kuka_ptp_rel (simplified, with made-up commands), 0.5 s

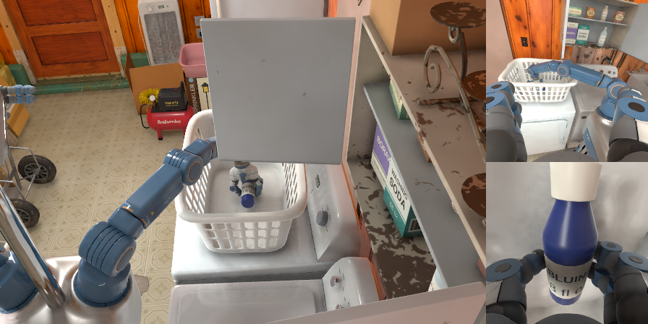R joints 29 70 -19 37 -10 68 65, 506 -550 52, -18 -11 -98, -8 -99 12, 44, tips 0 -32 115, 15 34 117, -15 34 117. L joints 36 15 38 88 50 93 2, 405 101 582, -19 -97 -17, -97 16 18, 115, tips 0 72 116, 15 -71 117, -15 -71 117. Torso joints 337. Camera -751 -571 1332, 74 2 -67, -4 -100 -7

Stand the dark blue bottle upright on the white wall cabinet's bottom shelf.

R: PTP_REL {A1 -8.31, A2 -17.29, A3 -3.17, A4 19.57, A5 -1.96, A6 -1.81, A7 4.21}
R: GRIP(28.5)
